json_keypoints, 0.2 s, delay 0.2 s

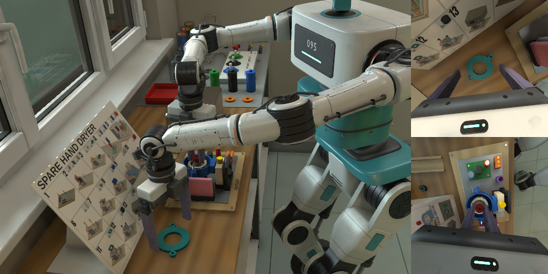R 474 -59 107, 0 0 -100, -71 71 0, 24. L 607 140 39, -1 0 -100, -80 -59 0, 118. Base. Camera 712 955 764, -22 -84 -50, -95 30 -8
{"right": {"points": [474.9, -58.5, 226.8, 489.9, -74.2, 106.7, 459.1, -43.3, 106.8]}, "left": {"points": [607.9, 140.0, 159.0, 551.7, 99.1, 39.2, 662.8, 181.4, 38.8]}, "base": [0.0, 0.0, 0.000]}

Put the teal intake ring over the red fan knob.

{"right": {"points": [475.0, -59.1, 226.9, 473.8, -75.7, 106.9, 475.5, -42.0, 106.9]}, "left": {"points": [607.8, 140.1, 159.1, 551.6, 99.2, 39.3, 662.7, 181.5, 38.9]}}
